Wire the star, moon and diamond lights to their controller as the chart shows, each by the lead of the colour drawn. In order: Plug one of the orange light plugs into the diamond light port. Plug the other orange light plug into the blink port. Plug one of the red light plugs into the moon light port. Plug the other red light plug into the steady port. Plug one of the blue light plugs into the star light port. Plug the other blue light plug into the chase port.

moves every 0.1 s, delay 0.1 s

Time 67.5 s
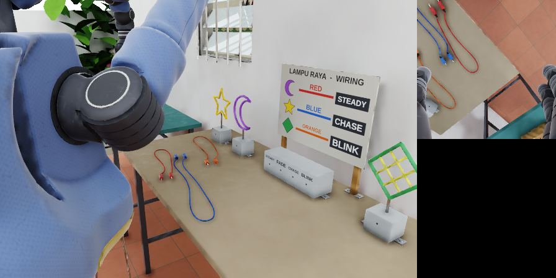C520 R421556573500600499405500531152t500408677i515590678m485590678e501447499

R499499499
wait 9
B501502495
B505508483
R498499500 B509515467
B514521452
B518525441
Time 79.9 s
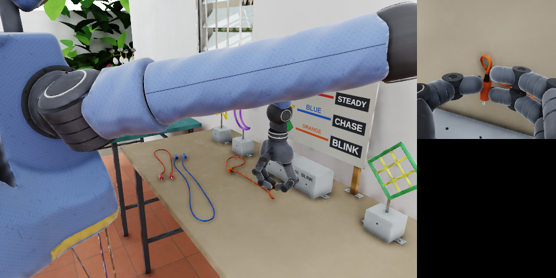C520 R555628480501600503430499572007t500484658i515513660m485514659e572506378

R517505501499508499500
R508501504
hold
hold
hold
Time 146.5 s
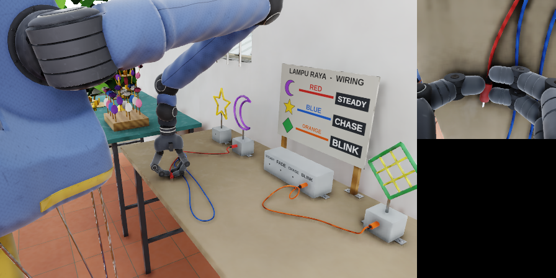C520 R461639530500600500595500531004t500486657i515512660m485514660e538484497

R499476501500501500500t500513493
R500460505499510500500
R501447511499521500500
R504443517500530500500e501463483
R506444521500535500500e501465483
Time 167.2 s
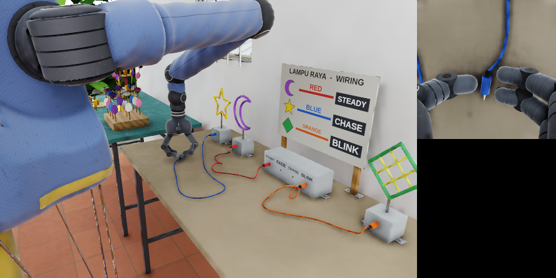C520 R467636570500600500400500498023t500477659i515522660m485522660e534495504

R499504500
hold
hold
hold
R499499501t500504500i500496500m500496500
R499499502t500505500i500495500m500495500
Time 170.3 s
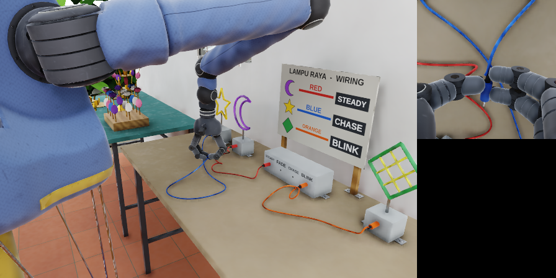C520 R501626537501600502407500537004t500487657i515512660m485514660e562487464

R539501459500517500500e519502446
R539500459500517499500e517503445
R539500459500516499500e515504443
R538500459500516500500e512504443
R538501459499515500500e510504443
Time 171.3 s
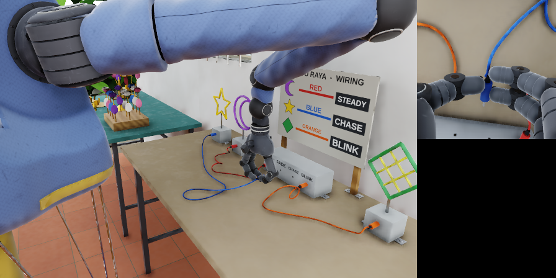C520 R545628496502600502442499582004t500487657i515512660m485514660e577493404

R521504501
R510501505
hold
hold
hold
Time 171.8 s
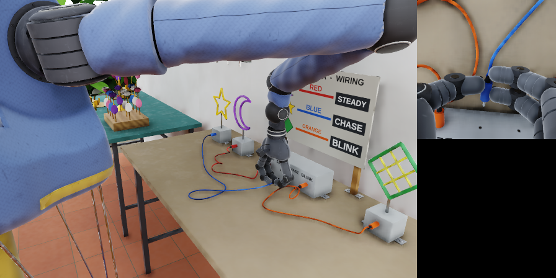C520 R556631494503600502446500584004t500487657i515512660m485514660e577496399

hold
hold
hold
hold
R502499502
R506499504
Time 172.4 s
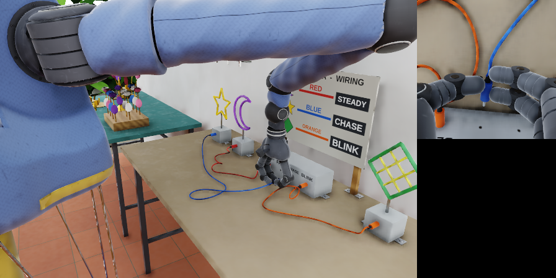C520 R556631494503600502446500584004t500487657i515512660m485514661e577495399

R510500506500500499500
R513500507501500498500
R514500508501500498500
R514499508
R511499507500500499500
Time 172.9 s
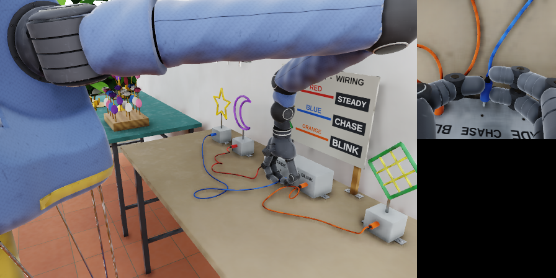C520 R563632498505600503446500584004t500487657i515512660m485514661e577496401

R507499504e500498503
R504498503
R503497502
R503498502
R503499502
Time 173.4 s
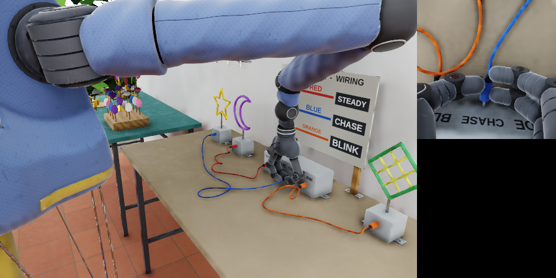C520 R566631500505600503447500585004t500487657i515512660m485514660e577495403

R503498503
R504498503
R504498503
R505498503
R506498504
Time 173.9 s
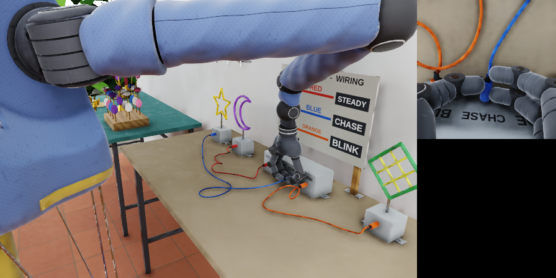C520 R568631501505600503447501584004t500486657i515512660m485514660e577495403

R506498504
R505499504
hold
R501498502
R500498501
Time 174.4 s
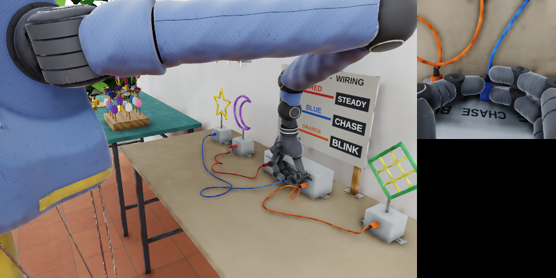C520 R569631502505600503446501584004t500486657i515512660m485514660e577495404

R499499500
R498499500
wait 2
Rt500511494i500490494m500488494
Rt500501498i500499497m500497497
Rt500490502i500510499m500508499
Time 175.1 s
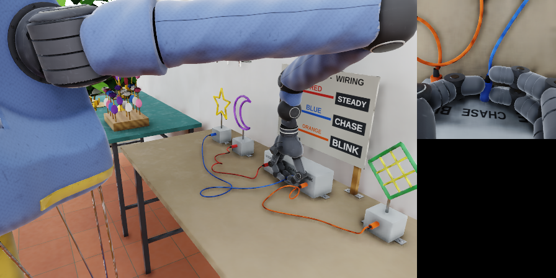C520 R569631502505600503447500585004t500486657i515512660m485514660e577496403

Rt500487502i500513500m500511500
Rt500487502i500513500m500512500
Rt500493501i500507501m500507501
Rt500498500
hold
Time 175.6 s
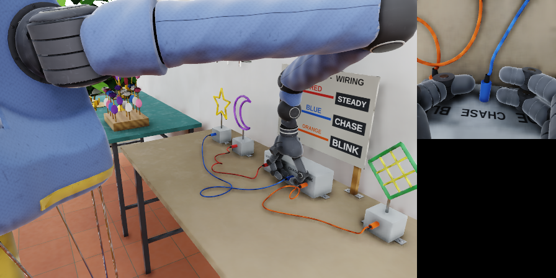C520 R569632502505600503447500584030t500473658i515526660m485526660e577496404

Ri500499500
hold
R497493499t500499501
R494484497
R486471493e499488487
R475460488500500501500e497482485
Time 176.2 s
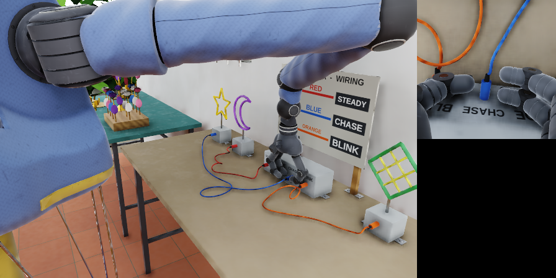C520 R568629501506600503447501585030t500473659i515525660m485526660e577494402

R465455483499500502500e496480483
R460457480498500503500e496482482
R460459480498500503500
R462464481498500503500
R469472484498500503500
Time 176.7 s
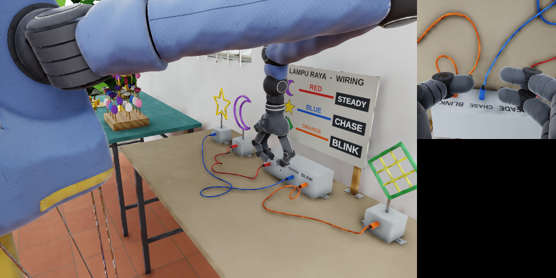C520 R551607492503600502446500584030t500473659i515525660m485526660e575484392

R478481489
R487489495498500502500
hold
R497498500
hold
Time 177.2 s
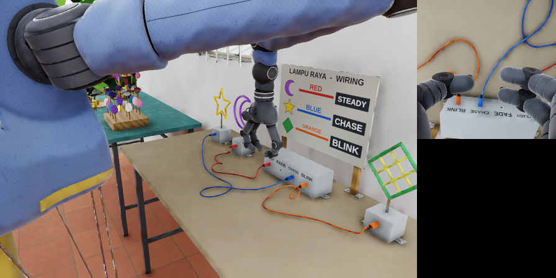C520 R542598487500600500447500584030t500473659i515525660m485526660e575481389

hold
hold
hold
hold
hold
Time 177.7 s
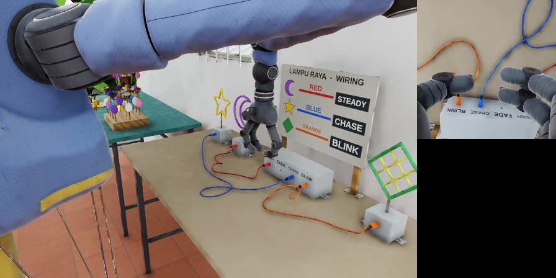C520 R542598487500600500447500585030t500473659i515525660m485526660e575481389

hold
hold
hold
hold
hold
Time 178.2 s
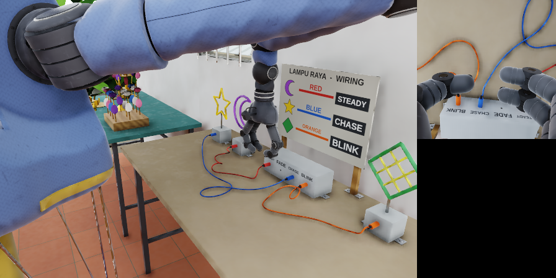C520 R542598487500600500447500585030t500473659i515525660m485526660e575481389

done
